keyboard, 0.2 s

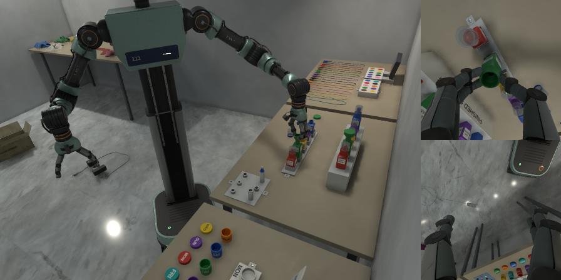R -601 674 894, 0 100 0, 90 0 43, 126, tips 0 -75 146, 12 74 147, -12 74 147. L 339 750 1121, 4 100 -5, -41 7 91, 25, tips 0 21 144, 12 -21 146, -12 -21 146. Base. Camera 897, -5 55 83, 100 9 0

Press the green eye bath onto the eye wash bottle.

L> f3 x15
